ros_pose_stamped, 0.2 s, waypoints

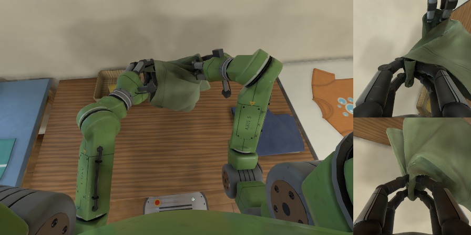R 522 -126 366, 72 31 -62, -41 91 -2, 1, tips 18 -9 147, 18 8 146, -18 7 146, -18 -10 148. L 500 43 394, 86 -45 -23, -40 -32 -86, 0, tips 17 7 148, 18 -8 148, -18 -7 148, -18 10 148. Base. Head -5 62. Camera 96 -6 806, 47 -4 -88, -9 -100 0
right_pose: {position: {x: 0.5224, y: -0.1264, z: 0.3663}, orientation: {x: -0.193, y: 0.879, z: 0.084, w: 0.427}}
right_gripper: {position: 0.0009}
right_thumb: {thumb_x: 0.0182, thumb_y: -0.0091, thumb_z: 0.1466}
right_index: {index_x: 0.0184, index_y: 0.0078, index_z: 0.1465}
right_middle: {middle_x: -0.0184, middle_y: 0.0066, middle_z: 0.1461}
right_ring: {ring_x: -0.0184, ring_y: -0.0095, ring_z: 0.1478}
left_pose: {position: {x: 0.4996, y: 0.0431, z: 0.3936}, orientation: {x: -0.557, y: 0.554, z: -0.590, w: 0.185}}
left_gripper: {position: 0.0000}
left_thumb: {thumb_x: 0.0169, thumb_y: 0.0068, thumb_z: 0.1480}
left_index: {index_x: 0.0184, index_y: -0.0081, index_z: 0.1476}
left_middle: {middle_x: -0.0184, middle_y: -0.0073, middle_z: 0.1482}
left_ring: {ring_x: -0.0184, ring_y: 0.0097, ring_z: 0.1479}
base: {forward: 0.0000, left: 0.0000, turn_left: 0.000}
head: {pan: -0.088, tilt: 1.082}

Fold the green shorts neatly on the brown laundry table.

right_pose: {position: {x: 0.5205, y: -0.1271, z: 0.3576}, orientation: {x: -0.209, y: 0.876, z: 0.081, w: 0.427}}
right_gripper: {position: 0.0000}
right_thumb: {thumb_x: 0.0186, thumb_y: 0.0185, thumb_z: 0.1298}
right_index: {index_x: 0.0184, index_y: -0.0316, index_z: 0.1192}
right_middle: {middle_x: -0.0184, middle_y: -0.0311, middle_z: 0.1191}
right_ring: {ring_x: -0.0184, ring_y: 0.0312, ring_z: 0.1193}
left_pose: {position: {x: 0.4975, y: 0.0437, z: 0.4088}, orientation: {x: -0.584, y: 0.530, z: -0.603, w: 0.120}}
left_thumb: {thumb_x: 0.0181, thumb_y: -0.0250, thumb_z: 0.1281}
left_index: {index_x: 0.0184, index_y: 0.0339, index_z: 0.1176}
left_middle: {middle_x: -0.0184, middle_y: 0.0354, middle_z: 0.1167}
left_ring: {ring_x: -0.0184, ring_y: -0.0330, ring_z: 0.1182}
base: {forward: 0.0000, left: 0.0001, turn_left: 0.000}
